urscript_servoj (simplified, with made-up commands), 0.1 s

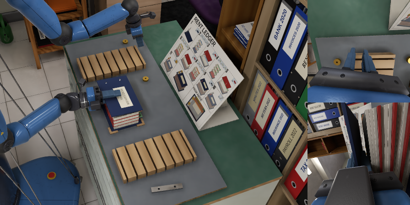R joints -58 -5 82 78 47 18, 460 94 114, 98 22 0, 0 1 -100, 17. L joints 29 20 83 0 -89 159, 548 471 78, 22 12 -97, 15 -99 -9, 22. Torso joints 803. Base. Camera 532 -982 1309, 5 66 -75, 100 -1 5
right: servoj([-1.0145, -0.0872, 1.4317, 1.3543, 0.8182, 0.3179])
right: rq_move(210)
left: servoj([0.5007, 0.3521, 1.4448, 0.0024, -1.5455, 2.7774])
left: rq_move(195)
set_torso([0.803])
set_base([0.000, 0.000, 0.0000])

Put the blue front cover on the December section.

right: servoj([-0.9865, -0.1056, 1.4598, 1.3481, 0.7907, 0.3176])
right: rq_move(196)
left: servoj([0.4999, 0.3516, 1.4459, 0.0018, -1.5459, 2.7781])
set_base([0.000, 0.000, -0.0002])
